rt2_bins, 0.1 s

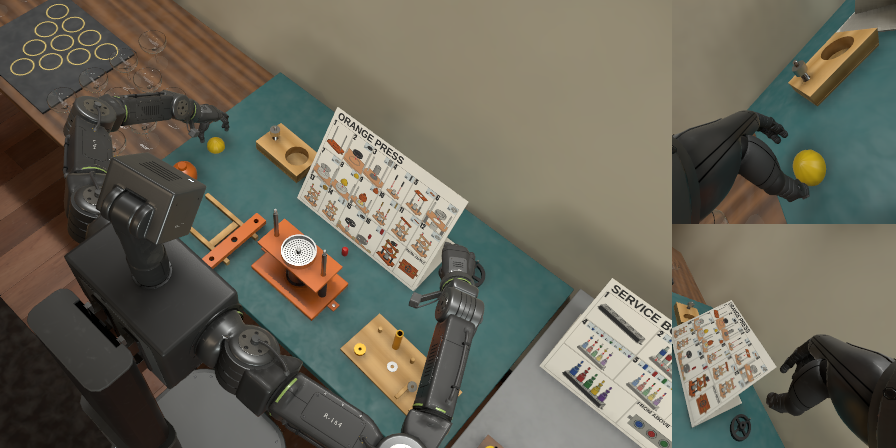R 544 -318 377, 34 24 -91, 75 52 42, 19, tips 12 18 104, 13 61 105, 5 36 62, -8 33 56, -18 33 50. L 583 481 62, 0 0 -100, -99 13 0, 64, tips 13 -1 105, 20 -78 106, 5 -78 105, -8 -34 55, -18 -33 50. Base. Camera -141 -567 1622, 41 32 -85, 68 -73 5

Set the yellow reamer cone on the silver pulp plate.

0 128 128 128 128 128 128 196 128 128 128 128 128 128 128 128 128 128 128 128 128 128 128 128 128 122 128 128 128 54 128 128 128 128 128 128 128 128 128 128 128 128 128 128 128 128 128 128
